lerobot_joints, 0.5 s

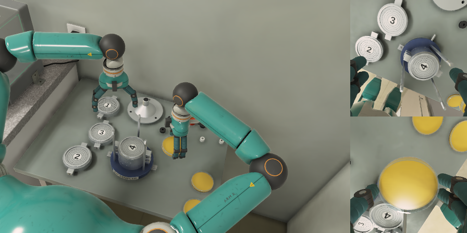R joints 119 69 -70 110 107 -96 -140, 464 -157 189, 1 0 -100, -87 -49 -1, 79, tips 0 -50 146, 12 47 147, -12 47 147. L joints 142 55 -90 92 -60 91 4, 489 74 255, 0 -1 -100, 48 -88 1, 114, tips 0 67 146, 12 -65 147, -12 -65 147. Torso joints 393. Base. Camera -141 -252 999, 66 12 -74, 31 -94 12
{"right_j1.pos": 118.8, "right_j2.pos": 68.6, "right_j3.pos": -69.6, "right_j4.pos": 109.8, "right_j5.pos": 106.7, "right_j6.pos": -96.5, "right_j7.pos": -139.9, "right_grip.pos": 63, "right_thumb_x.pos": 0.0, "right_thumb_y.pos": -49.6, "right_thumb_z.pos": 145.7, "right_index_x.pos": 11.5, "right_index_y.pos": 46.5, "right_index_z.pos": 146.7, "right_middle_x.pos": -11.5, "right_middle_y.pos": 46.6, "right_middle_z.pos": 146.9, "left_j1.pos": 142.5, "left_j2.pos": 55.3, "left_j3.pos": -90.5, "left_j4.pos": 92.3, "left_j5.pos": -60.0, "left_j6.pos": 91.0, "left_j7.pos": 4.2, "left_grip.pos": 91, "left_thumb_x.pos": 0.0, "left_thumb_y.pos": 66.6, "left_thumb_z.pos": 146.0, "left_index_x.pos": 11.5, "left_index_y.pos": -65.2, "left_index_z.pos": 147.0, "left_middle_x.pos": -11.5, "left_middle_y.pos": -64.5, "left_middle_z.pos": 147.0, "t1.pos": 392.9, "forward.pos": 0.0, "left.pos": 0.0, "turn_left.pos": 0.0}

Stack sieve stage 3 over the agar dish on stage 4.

{"right_j1.pos": 127.0, "right_j2.pos": 59.7, "right_j3.pos": -69.1, "right_j4.pos": 102.3, "right_j5.pos": 111.3, "right_j6.pos": -100.9, "right_j7.pos": -134.9, "right_grip.pos": 51, "right_thumb_x.pos": 0.0, "right_thumb_y.pos": -40.2, "right_thumb_z.pos": 145.7, "right_index_x.pos": 11.5, "right_index_y.pos": 39.3, "right_index_z.pos": 146.6, "right_middle_x.pos": -11.5, "right_middle_y.pos": 39.3, "right_middle_z.pos": 146.8, "left_j1.pos": 135.0, "left_j2.pos": 62.7, "left_j3.pos": -87.1, "left_j4.pos": 92.6, "left_j5.pos": -65.7, "left_j6.pos": 93.1, "left_j7.pos": -35.8, "left_grip.pos": 91, "left_thumb_x.pos": 0.0, "left_thumb_y.pos": 66.5, "left_thumb_z.pos": 146.1, "left_index_x.pos": 11.5, "left_index_y.pos": -64.9, "left_index_z.pos": 147.1, "left_middle_x.pos": -11.5, "left_middle_y.pos": -65.5, "left_middle_z.pos": 146.9, "t1.pos": 392.9, "forward.pos": -0.2, "left.pos": 0.2, "turn_left.pos": 0.0}
